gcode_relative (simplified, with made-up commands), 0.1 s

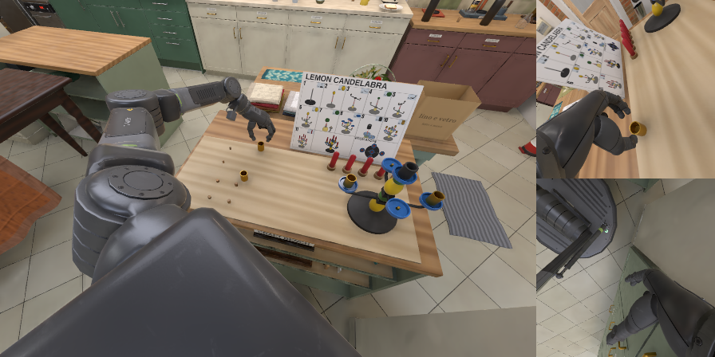R 38 -295 735, -86 -17 -48, 50 -10 -86, 96, tips 15 -12 123, 24 105 124, 6 106 125, -10 40 66, -21 39 60. L 465 501 906, 1 0 -100, -70 71 0, 41, tips 15 -19 124, 24 -75 125, 6 -74 125, -10 -40 66, -21 -39 60. Base. Head 44 53. Camera 44 54 1452, 43 41 -80, 69 -72 0

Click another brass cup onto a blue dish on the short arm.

T2 G91 G1 X0.0 Y0.0 Z-2.8
